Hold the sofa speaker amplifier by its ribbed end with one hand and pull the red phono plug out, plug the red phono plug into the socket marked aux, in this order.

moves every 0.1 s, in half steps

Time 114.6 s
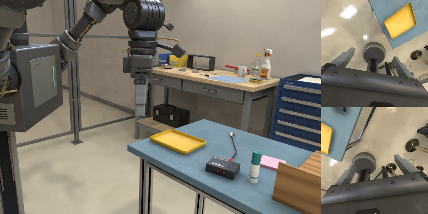C516 R491546404500600500501500400110e433477381 L489530521500600500501500400110e438466559

hold
hold
R499498496500498500500
R498496488502496498500
R496492482503494495500
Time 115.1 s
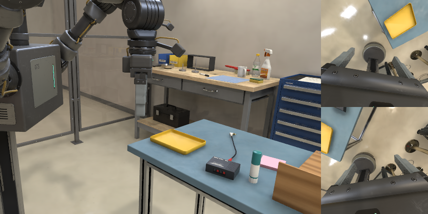C516 R490546402501600501503501400110e432477380 L490530522500600500501500400110e438467559

R495490475503490495500
R492490469503486493500
R490488463504484491500
R489488455504480491500
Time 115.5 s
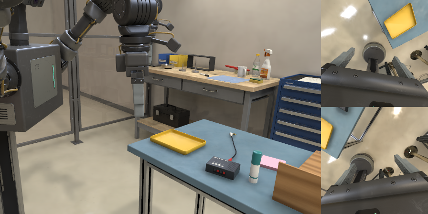C516 R489543395506600504514503401110e426477374 L490530522500600500501500400110e438467559

R486486450506476489500e453500461
R483488448505474487500e446504456
R479492447505472485500e443512450
R479494445507468482500e440520447
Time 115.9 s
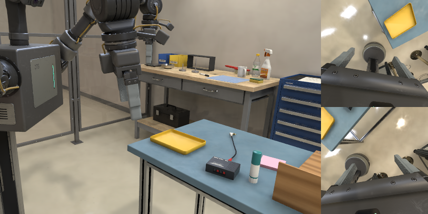C516 R485541384515598510534505406110e415478365 L489530521500600500501500400110e438467559

R477498446508464480500e437528443
R475504446508460478500e433536442
R474510450505458476500e433544442
R475516456505456473500e433554442
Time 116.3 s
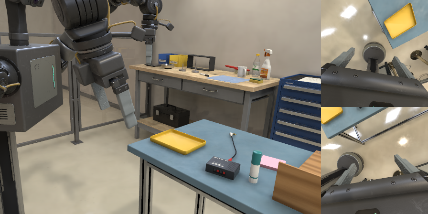C516 R480542373526594522561501421110e401486352 L489530521500600500501500400110e438467559

R480522461506454468500e435568442
R485528466505452462500e436582444
R496534470504456458500e443592448
R509538476503462454500e454602454
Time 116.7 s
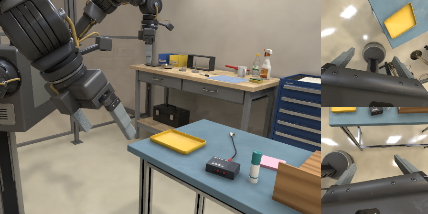C516 R478549366542583537582483445110e388503341 L489530521500600500501500400110e438467559

R524538479503472456500e468608462
R539538482504484458500e482608471
R554536483504496460500e496608480
R569536486507504464500e512606487
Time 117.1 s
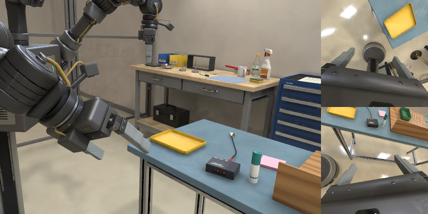C516 R487557362561566544578459452110e384526334 L489530521500600500501500400110e438467559

R580532494508510468500e525600495
R591530504508512470500e541594500
R600524520507512472500e557594511
R610514537507510474500e571580518
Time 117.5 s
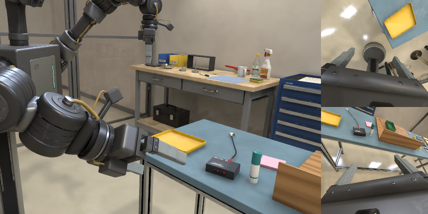C516 R507563364577548542564447444110e392546334 L489530521500600500501500400110e438467559

R613504553505508474500e583566526
R614492571501508475500e590550533
R614478589500506478500e600536541
R612462600498506478500e606520548
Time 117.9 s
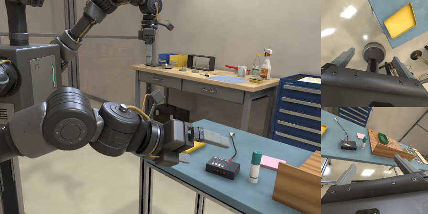C516 R531560381585534540552438442110e412557341 L489530521500600500501500400110e438467559

R614448611498508480500e612508557
R615432613505516485500e618490568
R612418608516526491500e621482582
R601414588533540500500e612478589
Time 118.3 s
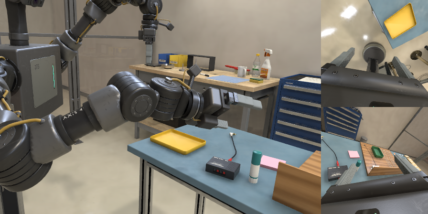C516 R555546404592524530538438432110e437556356 L490530521500600500501500400110e438467559

R586428562551550510500
R572442543564558516500
R553462528573560518500
R535480521573560518500
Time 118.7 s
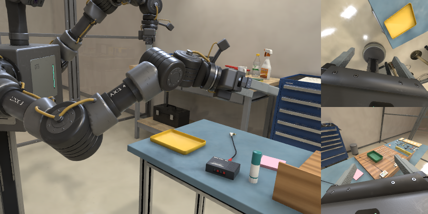C516 R569535413596527503508480402110e456552377 L490530521500600500501500400110e438467559

R523494522571560516500
R511504524566558515500e545490593
R501512526560558516500e541484590
R493520526553556518500e534480589
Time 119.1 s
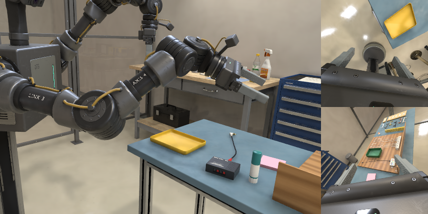C516 R571535419589542480468524408110e467550397 L489530521500600500501500400110e438467559

R485528526543550520500e526482587
R480538520532542526500
R477550517521532532500
R478558513510520539500
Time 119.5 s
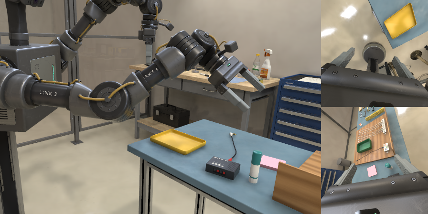C516 R567544424571563468439531427110e471546414 L489530521500600500501500400110e438467559

R479562508502506540500
R479560506498494539500e503494534
R481556506497488537500e501496526
R481552508499484533500e500498520
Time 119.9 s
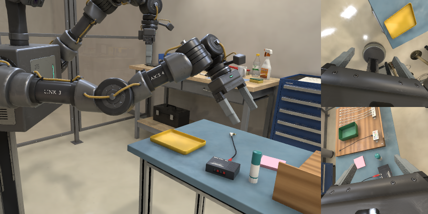C516 R563556426552580470437512424110e472544422 L489530521500600500501500400110e438467559

R484542509499484527500e501496514
R485536507498486523500e500494510
R489528506500488518500e500492508
R491522506501490514500e498496509
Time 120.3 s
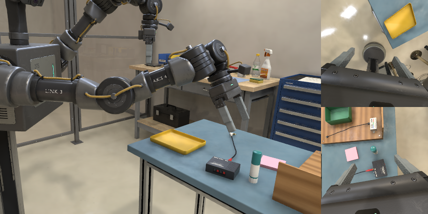C516 R561563427541587474444502417110e472543424 L489530521500600500501500400110e439466559

R493516506500492510500e499498506
R495508505499496506500e499500506
R496504503
hold
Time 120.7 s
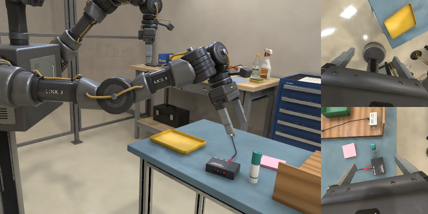C516 R560565428538589475446500416110e473543425 L489530521500600500501500400110e439466559

hold
hold
hold
R500500500500500500469 L502502498500502498460
R500504500 L514514487499508494460e500504502
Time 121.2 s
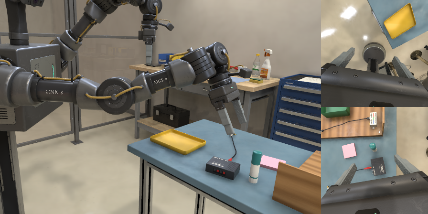C516 R560565428538589475446500416110e472543425 L490531521501600500500500400109e439467559

R500512500 L527530472496518489460e507508505
R500522498 L546548454492530483460e522522510
R500528498 L561562439489540476460
R502532500 L568568431489544474460
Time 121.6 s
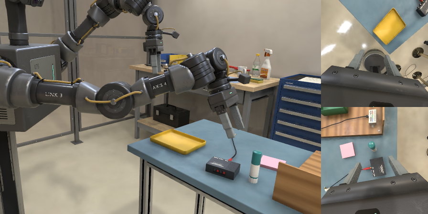C516 R560570428538589475446500416079e472546425 L500542510514599493476496403051e443471560

R500532502 L567568429488544472460
R500530500 L565568430486544472500
R498530500 L565568428486544472500
R500528500 L565566430488544472500
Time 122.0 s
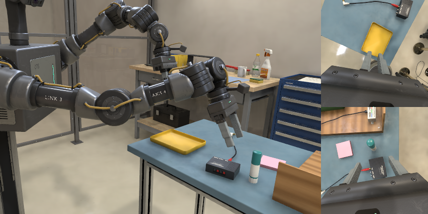C516 R560577428538589475446500416079e472551424 L514556496527594478446496416018e453482559

R500530502 L565568430488544472500
R500530500 L565568428486544470500
R500530500 L563568428486544470500
R500532500 L563566428488544472500
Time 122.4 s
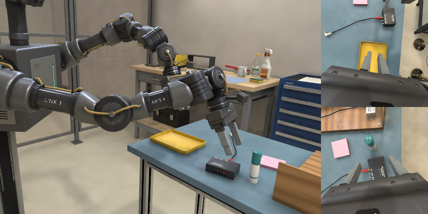C516 R560583428538589475446500416079e471555424 L528570481535585460422503438018e462496556

R500530500 L561566430488544472500
R498528498 L556562434489540474500e526578468
R498524500 L550556443489536476500e521574465
R500518500 L538540456492528479500
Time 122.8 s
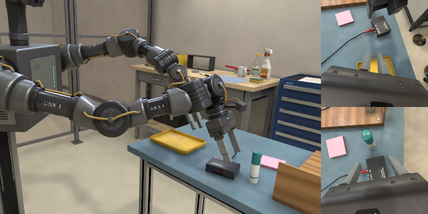C516 R560589428539589475446500416079e470559423 L539583467535575444409513461018e467513549

R500512500 L526530468493520485500
L515514483496512491500
hold
hold
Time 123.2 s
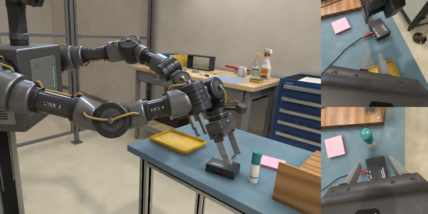C516 R560590428538589475446500416079e470560423 L541586464535572440407518468018e469519546

hold
hold
R502510500
R505520497
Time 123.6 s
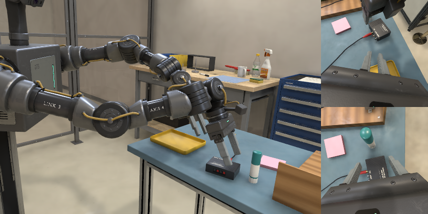C516 R560592428538589475446500416079e470560423 L541586464535572440407518467018e469519546

R505532495 L500500500
R505536497
R504536499
R502530500
